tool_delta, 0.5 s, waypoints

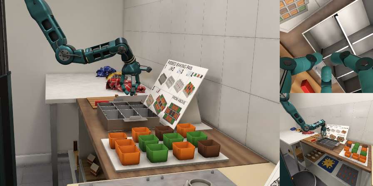R -38 315 1582, -1 100 -1, -70 -1 -71, 17, tips 0 -17 153, 15 9 152, -15 9 152. Base. Camera 424, 0 20 98, 100 -2 0

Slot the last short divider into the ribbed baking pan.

R404374502502500497501i500500500m500500500 B500500500
